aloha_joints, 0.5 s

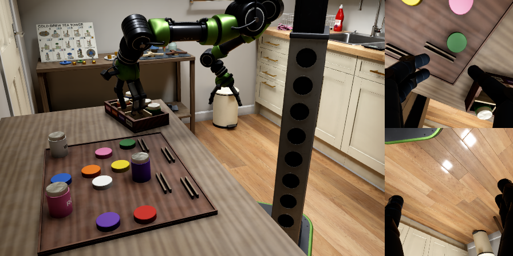R joints 3 -9 66 -9 -97 3, 246 -268 771, -2 -16 -99, 100 -1 -2, 126, tips 0 -75 146, 12 74 147, -12 74 147. L joints 47 -8 101 37 -81 105, 363 430 963, -2 1 -100, 90 -44 -2, 53, tips 0 35 145, 12 -34 147, -12 -34 146. Torso joints 845. Base. Camera -155 1281 1308, 32 -86 -39, -94 -35 0
[0.818, -0.147, 1.762, 0.649, -1.420, 1.833, 0.42, 0.000, 0.035, 0.145, 0.012, -0.034, 0.147, -0.012, -0.034, 0.146, 0.056, -0.162, 1.146, -0.149, -1.699, 0.050, 1.00, 0.000, -0.075, 0.146, 0.012, 0.074, 0.147, -0.012, 0.074, 0.147, 0.845, 0.000, 0.000, 0.000]

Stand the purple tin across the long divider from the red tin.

[1.229, 0.013, 1.565, 0.678, -1.624, 1.511, 0.42, 0.000, 0.036, 0.145, 0.012, -0.035, 0.147, -0.012, -0.035, 0.146, 0.056, -0.162, 1.146, -0.150, -1.699, 0.051, 1.00, 0.000, -0.075, 0.146, 0.012, 0.074, 0.147, -0.012, 0.074, 0.147, 0.845, 0.000, 0.000, 0.000]
